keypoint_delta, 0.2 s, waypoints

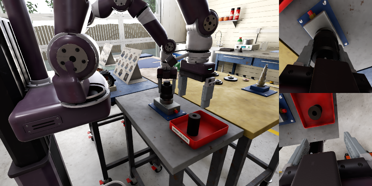R 169 213 429, 0 100 0, 45 1 -89, 91. L 129 292 685, 0 100 0, -96 0 28, 58. Base. Camera 407, -2 40 92, 100 5 0

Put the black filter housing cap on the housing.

R500500500 L501500498523499523477499478
